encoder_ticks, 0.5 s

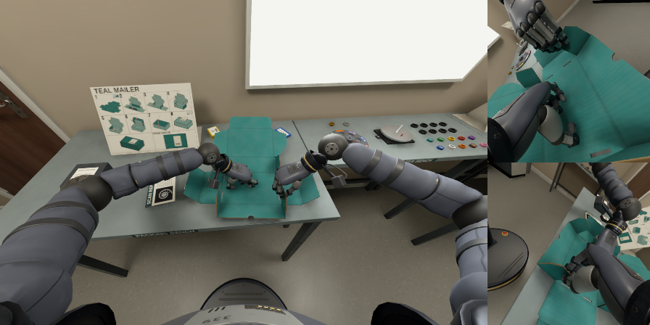R joints 60 54 -69 110 101 -67 -43, 420 -140 918, -8 0 -100, -3 100 0, 0, tips 16 40 123, 21 52 126, 4 52 125, -12 48 121, -27 49 109. L joints 63 30 -81 92 84 -53 -32, 491 8 849, 2 0 -100, -7 100 0, 29, tips 15 -16 107, 16 -78 107, 6 -43 74, -10 -40 66, -21 -39 60. Torso joints 701. Base. Head 0 48. Camera 122 2 1412, 67 0 -74, 0 -100 0
2732,2659,1260,3299,3192,1291,1559,0,16,40,123,21,52,126,4,52,125,-12,48,121,-27,49,109,2764,2391,1130,3098,3009,1446,1688,29,15,-16,107,16,-78,107,6,-43,74,-10,-40,66,-21,-39,60,701,0,0,2048,2047,2593

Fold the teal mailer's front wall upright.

2759,2571,1237,3109,3271,1210,1493,0,19,70,108,19,31,116,5,41,120,-12,47,121,-27,49,109,2746,2379,1125,3064,3022,1453,1654,34,13,-15,108,15,-84,110,6,-43,75,-10,-40,66,-21,-39,60,699,0,0,2048,2047,2593
